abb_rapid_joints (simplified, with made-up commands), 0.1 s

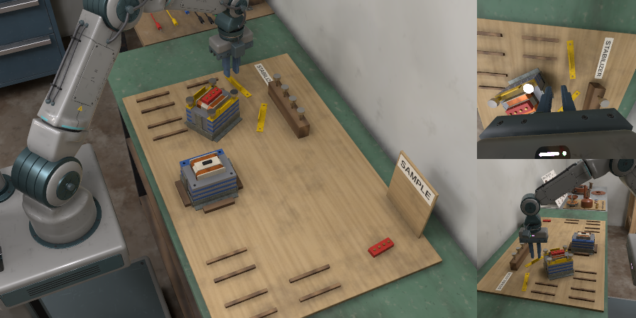R joints -36 41 -15 80 11 61 99, 590 271 126, -1 0 -100, 99 17 -1, 18. Torso joints 457. Base. Camera 143 -849 1138, 25 61 -76, 92 -39 -1
MoveAbsJ [-36.1,41.0,-14.6,79.9,11.5,60.8,99.4], v10, fine, tool0;
g_MoveTo 18.0;
Set_torso [456.9];
Set_base [0.0,0.0,0.0];

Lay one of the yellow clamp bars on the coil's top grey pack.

MoveAbsJ [-36.1,49.3,-13.7,70.7,12.3,61.0,100.4], v400, fine, tool0;
